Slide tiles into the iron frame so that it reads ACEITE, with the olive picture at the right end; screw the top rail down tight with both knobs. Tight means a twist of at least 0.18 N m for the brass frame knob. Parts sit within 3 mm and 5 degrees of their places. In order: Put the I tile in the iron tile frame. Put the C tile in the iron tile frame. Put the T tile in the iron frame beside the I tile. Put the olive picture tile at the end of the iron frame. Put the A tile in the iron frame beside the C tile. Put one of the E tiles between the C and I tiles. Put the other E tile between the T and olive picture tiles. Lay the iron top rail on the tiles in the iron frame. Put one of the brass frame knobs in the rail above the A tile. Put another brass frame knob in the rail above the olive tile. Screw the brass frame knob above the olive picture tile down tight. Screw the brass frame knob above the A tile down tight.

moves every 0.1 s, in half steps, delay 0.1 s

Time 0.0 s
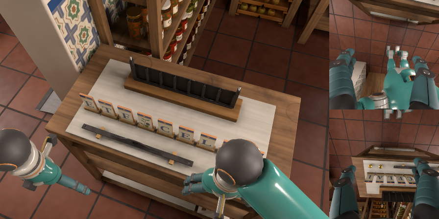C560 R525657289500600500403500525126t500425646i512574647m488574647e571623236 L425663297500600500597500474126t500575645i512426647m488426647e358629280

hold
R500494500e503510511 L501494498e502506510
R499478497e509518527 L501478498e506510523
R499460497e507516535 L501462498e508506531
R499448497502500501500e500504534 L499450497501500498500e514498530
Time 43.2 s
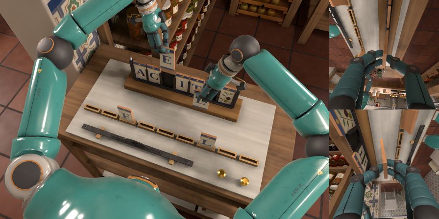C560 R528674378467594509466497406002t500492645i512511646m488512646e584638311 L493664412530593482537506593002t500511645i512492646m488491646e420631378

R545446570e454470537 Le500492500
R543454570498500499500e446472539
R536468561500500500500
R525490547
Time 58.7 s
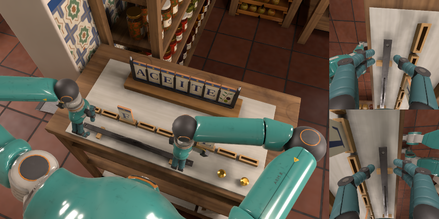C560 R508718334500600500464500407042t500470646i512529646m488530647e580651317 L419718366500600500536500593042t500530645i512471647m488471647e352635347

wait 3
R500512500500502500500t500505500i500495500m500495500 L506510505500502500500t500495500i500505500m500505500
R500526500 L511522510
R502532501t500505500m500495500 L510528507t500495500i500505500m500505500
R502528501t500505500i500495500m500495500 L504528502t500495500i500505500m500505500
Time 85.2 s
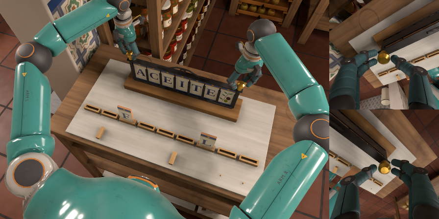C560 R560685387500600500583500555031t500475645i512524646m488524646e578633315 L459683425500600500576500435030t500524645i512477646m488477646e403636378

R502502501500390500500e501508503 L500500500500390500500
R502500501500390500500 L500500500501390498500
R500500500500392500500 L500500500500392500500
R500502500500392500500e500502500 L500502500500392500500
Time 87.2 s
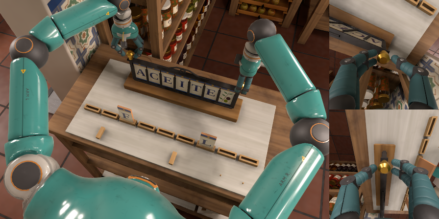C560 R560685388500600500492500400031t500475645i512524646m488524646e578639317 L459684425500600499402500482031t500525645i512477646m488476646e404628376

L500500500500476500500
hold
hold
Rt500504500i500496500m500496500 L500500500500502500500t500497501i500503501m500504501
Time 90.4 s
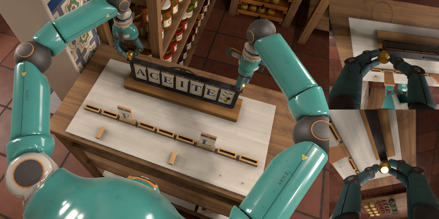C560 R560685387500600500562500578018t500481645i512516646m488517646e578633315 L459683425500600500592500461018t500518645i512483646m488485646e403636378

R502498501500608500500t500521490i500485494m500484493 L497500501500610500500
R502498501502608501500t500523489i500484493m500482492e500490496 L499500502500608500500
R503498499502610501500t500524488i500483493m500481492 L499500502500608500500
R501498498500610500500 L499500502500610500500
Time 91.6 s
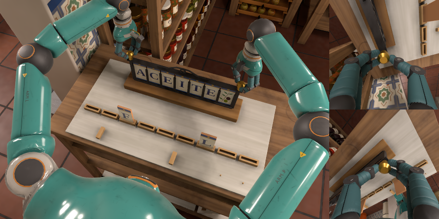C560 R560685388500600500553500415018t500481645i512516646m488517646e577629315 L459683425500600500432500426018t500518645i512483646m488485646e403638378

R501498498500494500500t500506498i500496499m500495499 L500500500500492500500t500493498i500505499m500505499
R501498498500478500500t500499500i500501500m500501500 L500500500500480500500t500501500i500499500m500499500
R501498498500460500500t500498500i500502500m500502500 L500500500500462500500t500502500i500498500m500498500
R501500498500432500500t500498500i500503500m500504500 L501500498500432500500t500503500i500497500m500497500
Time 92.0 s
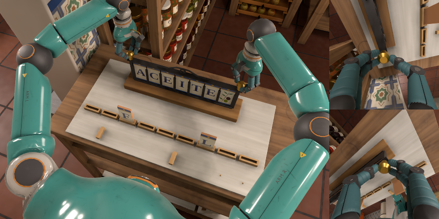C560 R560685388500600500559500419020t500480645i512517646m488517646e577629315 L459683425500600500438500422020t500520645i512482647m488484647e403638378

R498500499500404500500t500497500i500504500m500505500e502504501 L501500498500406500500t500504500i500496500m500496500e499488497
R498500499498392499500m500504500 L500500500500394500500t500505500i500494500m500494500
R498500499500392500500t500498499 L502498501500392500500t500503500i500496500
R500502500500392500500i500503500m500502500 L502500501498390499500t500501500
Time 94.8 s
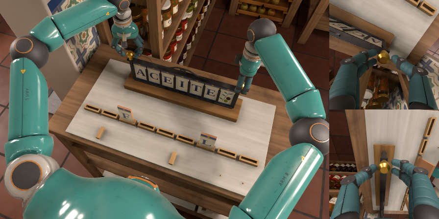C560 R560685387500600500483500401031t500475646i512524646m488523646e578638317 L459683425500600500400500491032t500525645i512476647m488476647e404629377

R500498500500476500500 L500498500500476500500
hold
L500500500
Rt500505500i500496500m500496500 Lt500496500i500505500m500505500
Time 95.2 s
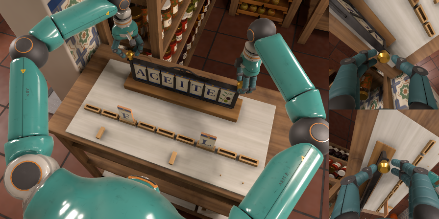C560 R560685387500600499512499401031t500475646i512524646m488523646e578638317 L459683425500600500407500462032t500525645i512476647m488476647e404629376

R500500500500502500500m500495500 L500500500500502500500t500495500i500506500
Rt500506500i500496500 Lt500495500m500505500
R500500500500504500500t500501500i500496500m500495500 L500498500500504500500t500495500i500506500m500506500
Ri500496500m500495500 Lt500499500i500501500m500505500
R498498499500504500500i500496500m500495500 L500498500500504500500m500506500
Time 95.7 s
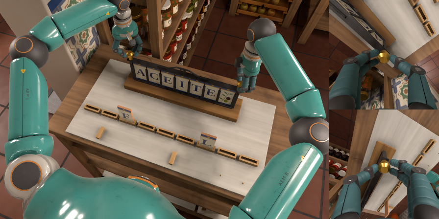C560 R560685388500600499510499401023t500479646i512519646m488518647e578638317 L459683425500600500407500464022t500520646i512481647m488482647e404629376

R498498499500506500500i500496500m500501500 L500500500500506500500t500494498i500506498m500504498
R500498500502516501500t500506498i500498499m500497499 L500500500500516500500t500484494i500513495m500510496
R500498500502532501500t500516494i500491497m500490496 L500500500500532500500t500480492i500516494m500513494
R500500500500562500500t500524490i500485494m500482493 L500498500500562500500
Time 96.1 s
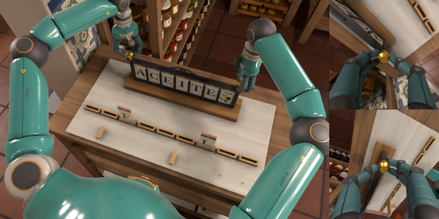C560 R560684387500600500501500400021t500479646i512517647m488517647e578638316 L459683425500600500404500473019t500519645i512482647m488484647e404629376

R500500500500592500500t500519492i500487495m500486495 L500498500500592500500m500513495e498500499
R501498498500606500500i500487495e500494500 L500498500500606500500
R501498498500610500500t500519492i500486495m500486495 L500498500500610500500
R501498498500610500500e499490497 L500498500500610500500
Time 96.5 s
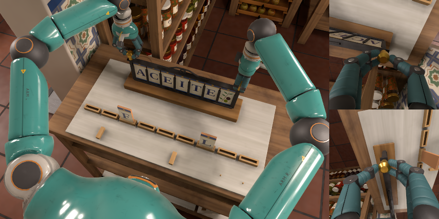C560 R560684388500600500439500421018t500481645i512517646m488516646e578638317 L459683426500600500408500538019t500519645i512482647m488484646e404630377

R499498497500610500500t500521491i500485494m500484494 L499498497502610501500
R499498497500610500500i500484494 L499500497502608501500
R499498497500610500500t500523489i500482492m500482492 L498500499500608500500
R499498497500610500500t500525488i500481492m500481492e499490497 L498498499499610502500t500480491i500517494m500515494
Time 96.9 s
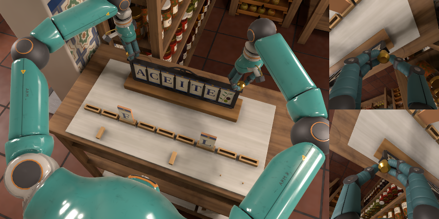C560 R560684388500600500400500491018t500481645i512516646m488515646e578637316 L459683426500600500464500593019t500519645i512483647m488484646e403632377

R499498497499610502500 L498498499499610502500t500477489i500518493m500517493
R499498497499608502500 L498500499500610500500t500475488i500520492m500519492
R499498497500608500500 L498500499500608500500
R499498497500610500500e502492496 L496498498502608501500
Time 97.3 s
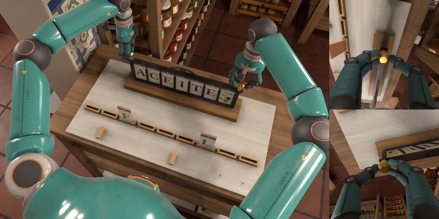C560 R560685387499600500418500558017t500481645i512516646m488515646e578636316 L460683426500600500534500594018t500518645i512483647m488484646e404633377

R499498497500610500500 L496498498502610501500
R496498498500610500500 L497498501500610500500e498500499
R498498499500610500500 L497500501500608500500
R498498499500610500500 L497498501500608500500
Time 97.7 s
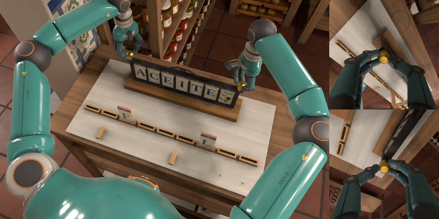C560 R560685387500600500496500600017t500481645i512516646m488515646e578634316 L460683425500600500595500531018t500518645i512483647m488484646e403634378

R498498499500610500500e500492496 L497498501500610500500
R498498499500610500500 L497500501500610500500
R498498499500610500500 L497500501501610498500
R498498499500610500500e496486498 L497500501501610498500
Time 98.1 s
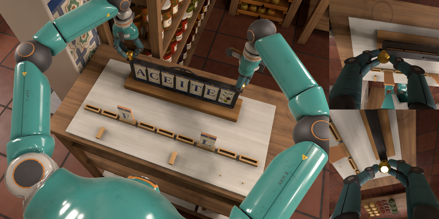C560 R560685387500600500570500571017t500481645i512516646m488515646e578633316 L459683425500600500588500452018t500518645i512483646m488484646e403636378

R498498499502610501500 L499500502502610501500
R500498500502610501500 L499500502502610501500
R500498500499610502500 L499500502500608500500
R500498500499610502500e497492501 L499500502500608500500
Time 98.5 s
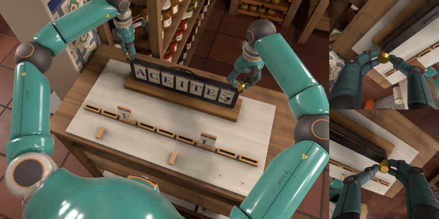C560 R560685387500600500600500499017t500481645i512516646m488515646e577632315 L459683425500600500525500403018t500518645i512483647m488484646e403637378

R500498500500610500500 L499500502500610500500e502498501
R500498500500610500500 L499498502500610500500
R500498500500602500500 L502500501500602500500
R500498500500564500500 L500500500500564500500t500477489i500518493m500516493
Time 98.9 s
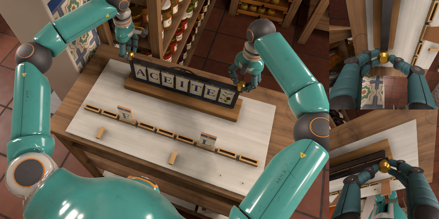C560 R560685387500600500568500427017t500481645i512516646m488515646e577630315 L459683425500600500448500414018t500518645i512483646m488484646e403637378

R500498500500524500500 L500500500500524500500t500475488i500519492m500518492
Lt500477489i500518493m500517493
Lt500482492i500514495m500513495
L503500499500500500500
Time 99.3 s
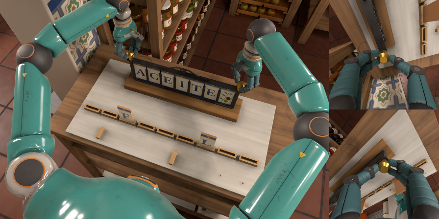C560 R560685387500600500553500415017t500481645i512516646m488515646e577630315 L459683425500600500433500426018t500519645i512483647m488484646e403637378

hold
R501496498
Lt500479491i500516494m500515494
Lt500477489i500517493m500516493
Lt500475488i500519492m500518492
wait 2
R501496498500498500500t500513495i500490496m500490496 L500498500500498500500t500487495i500510497m500509497
R501496498500494500500t500501500i500499500m500499500 L500498500500494500500t500501500i500500501m500500501
R501496498500480500500t500499500i500502500m500502500 L501500498500480500500t500502500i500499500m500498500
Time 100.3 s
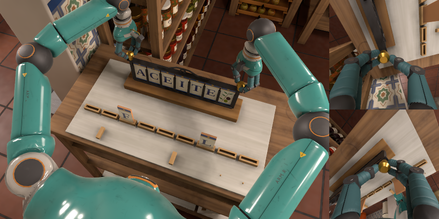C560 R560685387500600499554500416019t500480645i512517646m488516646e577630315 L459683425500600500434500425020t500520645i512483647m488484647e403637378

R500498500502462501500t500498500i500503500m500503500 L501500498500462500500t500502500i500497500m500497500
R500498500500432500500t500497500i500504500m500504500e500500500 L500500500500432500500t500503499i500496499m500497499
R500500500501406498500t500496500i500505500m500507500 L500500500500406500500t500504500i500494500m500495500
R498500499501392498500t500496499 L500500500500394500500t500504500m500495500
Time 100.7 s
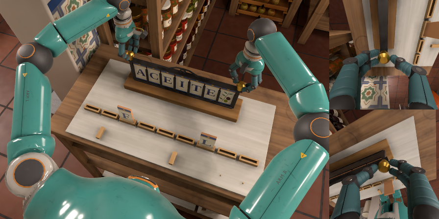C560 R560684387500600500587500450027t500476646i512521647m488520647e577630315 L459683425500600500476500403027t500523645i512479647m488480646e403637378

R499500497500390500500t500499499m500504500e504504497 L500498500500392500500t500502500i500497500
R501502498500392500500 L500500500500390500500
R500502500500392500500t500501500i500501500 L500500500500390500500
R500504500498390499500 L500504500500392500500
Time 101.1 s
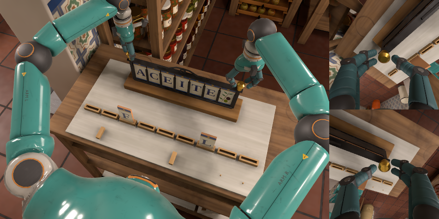C560 R560684387500600501596500529031t500475645i512523647m488524647e578632315 L459683425500600500554500416032t500525645i512476647m488476647e403636378

R500498500498390499500e499504502 L502498501501392498500
R500500500500392500500 L500498500500390500500
R500498500500392500500 L498500499500390500500e499488497
R503498499500390500500 L500500500500392500500
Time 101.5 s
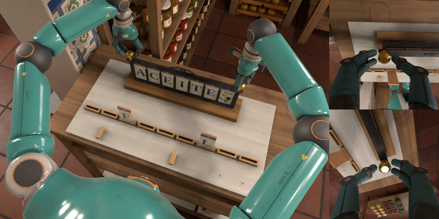C560 R560684387500600500554500584031t500475645i512524647m488524647e578633315 L459683425500600500596500471032t500525645i512476647m488476647e403636378

R500500500500390500500 L501498503500392500500
R500504500500392500500e502506501 L500502500500390500500
R500500500500392500500 L500500500500390500500
R500498500500390500500 L498500499500392500500
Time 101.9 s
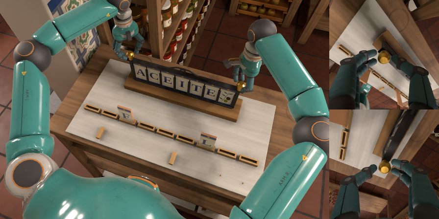C560 R560684387500600500467500594031t500475645i512524647m488524647e578635316 L459684425500600500582500558032t500525645i512476647m488476647e403634378

R500498500501390498500e500500500 L499496502500392500500
R500500500501392498500 L499500502500392500500
R500500500500390500500 L500500500501390498500
R500502500498390499500 L500500500500390500500e500486496
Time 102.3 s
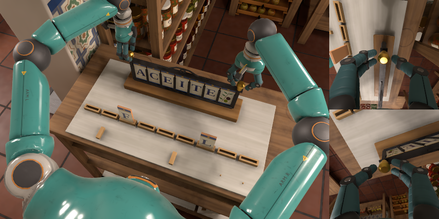C560 R560684387500600500409500541031t500475645i512524647m488524647e578636316 L459683425500600500515500599032t500525645i512476647m488476647e403633377

R499500502500390500500 L500498500500392500500
R499500502500392500500e498502504 L500500500500392500500
R502500501500392500500 L500500500500390500500
R500498500500390500500 L500500500500390500500
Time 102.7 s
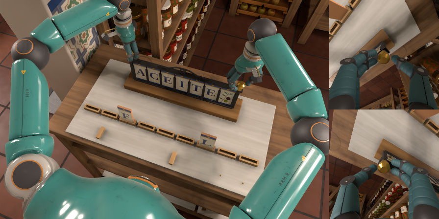C560 R560684387500600500407500462031t500475645i512524647m488524647e578637316 L459683425499600500439500579032t500525645i512476647m488476647e404631377

R500500500501390498500e500500500 L500498500501392498500
R500502500501390498500 L500500500501392498500
R500500500500392500500 L500500500500392500500
R498502499500392500500 L501502498498390499500
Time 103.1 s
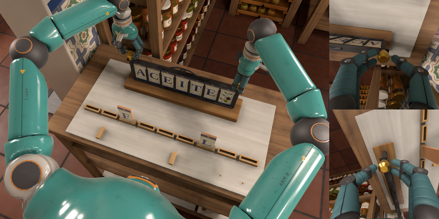C560 R560684387500600500455500411031t500475645i512524647m488524647e578637316 L459683425500600500402500521032t500525645i512476647m488476647e403629377

R499498502500398500500e499500502 L500500500500398500500
R500500500500436500500 L498500499500436500500
R500500500500476500500
L500498500500496500500
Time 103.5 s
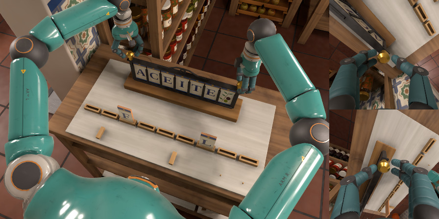C560 R560684387500600500512500401031t500475645i512524647m488524647e578638317 L459683425500600500407500463032t500525645i512476647m488476647e404629376

hold
hold
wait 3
R500502500
hold
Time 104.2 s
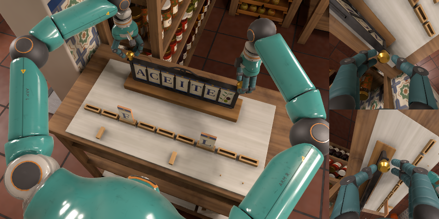C560 R560684387500600500512500401031t500475645i512524647m488524647e578638317 L459683425500600500407499463032t500525645i512476647m488476647e404629376

hold
hold
R500500500500502500500t500504500i500495500m500495500 Lt500496501i500505500m500505500
L500500500500502500500
R500500500500502500500t500504500i500495500m500495500 L500500500500504500500t500496500i500505500m500505500
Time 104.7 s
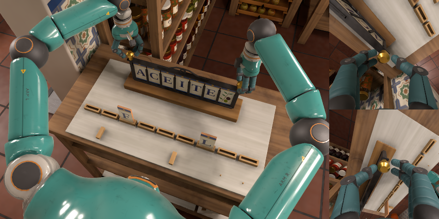C560 R560685387500600500511500401028t500477645i512522647m488522647e578638317 L459683425499600500407499463029t500524645i512478647m488478647e404629376

R500500500500504500500t500499500i500495500m500495500 Lt500494500i500505500m500505500
Rt500499500i500495500m500495500 L500500500500504500500t500494500i500505500m500505500
R500500500500506500500i500495500m500495500 L500500500500506500500t500499500i500501500m500505500
R500500500500516500500i500500499m500495500 L500500500500516500500t500495498i500504499m500504499
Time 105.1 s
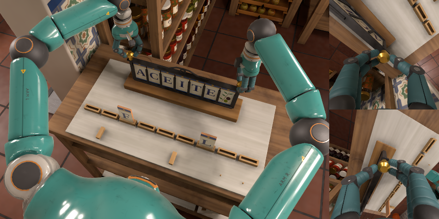C560 R560684387500600500508500400023t500477645i512517647m488516647e578638317 L459683425500600500406500466021t500520646i512481647m488482647e404629376

R501500503500532500500t500505499i500496499m500496499 L500500500500532500500t500485494i500512496m500511496
R501500503500562500500t500515495i500489496m500490496 L500500500500562500500t500480491i500515494m500513494
R499500502500592500500t500523491i500482493m500482492e498494499 L500500500500592500500e500500500
R500500500500606500500t500524489i500480491m500479490 L500500500500606500500t500481492i500515494m500514494
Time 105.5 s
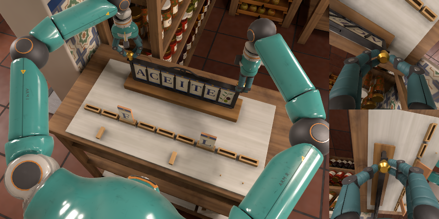C560 R560685387500600500465500406018t500480645i512515646m488516647e578638317 L459684425500600500400500510018t500518645i512482647m488483646e404629377

R500500500500610500500t500524489i500480491m500479490 L500500500500610500500m500514495
R500500500500610500500e499492497 L500500500500610500500t500480491i500516494m500515494
R500500500500610500500i500480492m500479491 L501500498499610502500t500479491i500517494m500516494
R500500500500610500500 L501500498499608502500t500477489i500519493m500518493
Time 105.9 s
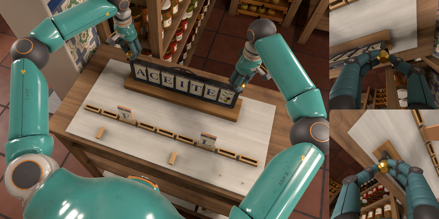C560 R560685387500600500408500461017t500480645i512515646m488515647e578637316 L459684426500600500438500579018t500518645i512483646m488484646e404631377

R501500498500610500500 L499500497500610500500t500475488i500520492m500519492
R501500498500608500500e501494498 L498500499500610500500
R501500498500608500500 L498500499500610500500
R501500498500610500500 L498500499502608501500
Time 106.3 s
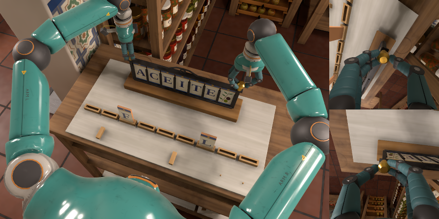C560 R560685387500600500405500530017t500480645i512515646m488515647e578636316 L459684426500600500505500600018t500518645i512483646m488484646e404632377

R501500498500610500500e501494498 L498500499502608501500
R501500498500610500500 L496500498500610500500
R499500497500610500500 L496500498500610500500e497502501
R499500497500610500500 L498500499500608500500
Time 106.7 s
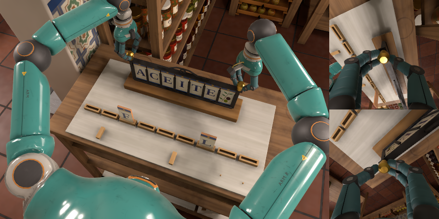C560 R560685387500600500456500590017t500480645i512515646m488515647e578635316 L460684425501600500576500565018t500518645i512483646m488484646e403634378

R499500497500610500500 L498500499502608501500
R498500499500608500500e497492501 L497500501502608501500
R498500499499608502500 L497500501500608500500
R498500499499610502500 L497500501500610500500
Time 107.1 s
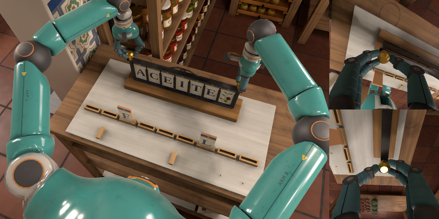C560 R560685387500600500535500594017t500481645i512515646m488515647e578634316 L460684425500600500600500491018t500518645i512483646m488484646e403635378

R498500499500610500500e500492496 L497500501500610500500
R498500499500610500500 L497500501500610500500
R498500499500610500500 L497500501500610500500
R498500499499610502500e496486498 L497500501500608500500
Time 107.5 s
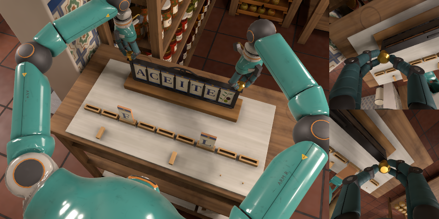C560 R560685387500600500596500529017t500481645i512515646m488515647e578633315 L459684425500600500553500415018t500518645i512483646m488484646e403637378

R498500499500610500500 L499500502500608500500
R498500499500610500500 L499500502500610500500e501496498
R500500500500608500500 L499500502501610498500
R500500500501608503500 L499500502501610498500
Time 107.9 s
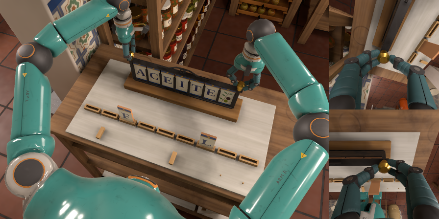C560 R560685387501600500591499460017t500480645i512515646m488515647e577630315 L459684425500600499485499401018t500518645i512483646m488484646e403637378

R498500499502602501500 L500500500500602500500
R499500502500566500500 L500500500502564501500
L500500500500524500500
hold
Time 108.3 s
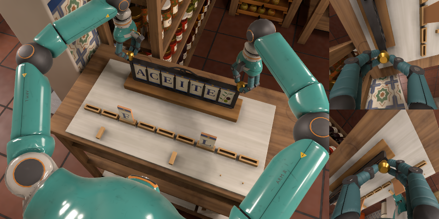C560 R560685387500600500554500416017t500480645i512515646m488515647e577630315 L459684425500600500433500426018t500518645i512483646m488484646e403638378

hold
Rt500518493i500484494m500484494 L500500500500498500500t500480492i500516494m500514495
R500500500500494500500t500506498i500495498m500494498 L500500500500494500500t500493498i500505499m500505499
R500500500500480500500t500499500i500501500m500501500 L500500500500480500500t500501500i500499500m500499500
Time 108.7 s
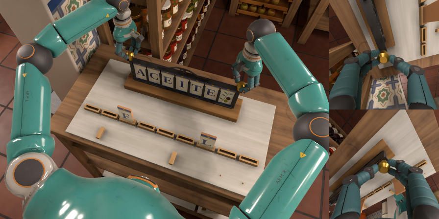C560 R560685387501600500555500417018t500480645i512515647m488516647e577630315 L459684425500600500434500425018t500518645i512483647m488484647e403638378

R498500499500460500500t500498500i500502500m500502500 L500500500500460500500t500502500i500498500m500498500
R498500499500432500500t500497500i500503500m500503500e503502499 L500500500500432500500t500503500i500497500m500497500
R500500500500408500500t500496500i500503500m500504500 L500500500500408500500t500504500i500496500m500496500
R500500500500396500500t500495500i500507499m500508499 L500500500500396500500t500505500i500495500m500495500e499490497
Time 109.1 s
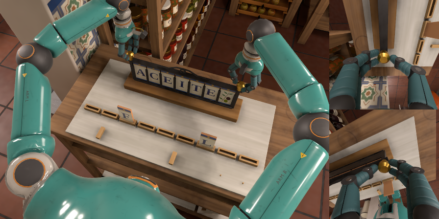C560 R560685387500600500587499451025t500477645i512519647m488519647e577631315 L459684425500600500475500403025t500522646i512479647m488480647e403638379

R500498500500392500500t500498500m500506499 L502496501500394500500t500503500
R500500500500392500500i500504500m500504500 L502500501500394500500
R500504500500392500500e504510502 L501506498500392500500
R500500500500392500500 L500500500500392500500
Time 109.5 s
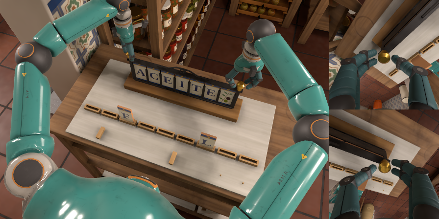C560 R560685387500600500596500528033t500474645i512524646m488524647e578632315 L459684425500600500552500414032t500525646i512476647m488477647e403636378

R501500498500392500500 L500498500500394500500
R503496499500392500500e500500500 L500496500500394500500
R501502498500392500500 L500500500500394500500
R499500502500392500500 L499500502500392500500
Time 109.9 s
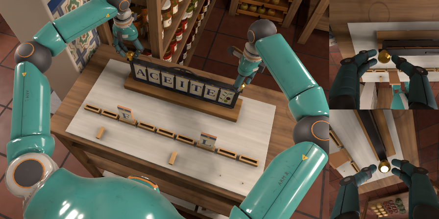C560 R560685387500600500547500588033t500474645i512524647m488525647e578633315 L459683425500600500597500476032t500525646i512476647m488476647e403635378

R500502500498392499500 L499502502500392500500
R500500500501394498500e500502500 L502500501501394498500e498488499
R500500500500394500500 L500500500500394500500
R500498500500392500500 L500498500500394500500
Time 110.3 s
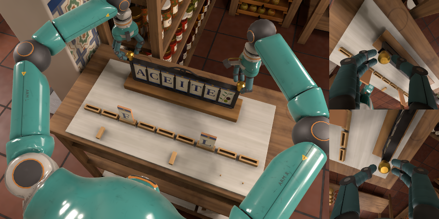C560 R560685387500600500470500595033t500474645i512524647m488525647e578635316 L459684425500600500585500553032t500525646i512476647m488476647e403634378

R500502500500392500500 L500500500500394500500
R500502500500392500500e500500500 L500500500500392500500
R500500500500392500500 L500500500500392500500
R500498500501392498500 L500500500500392500500
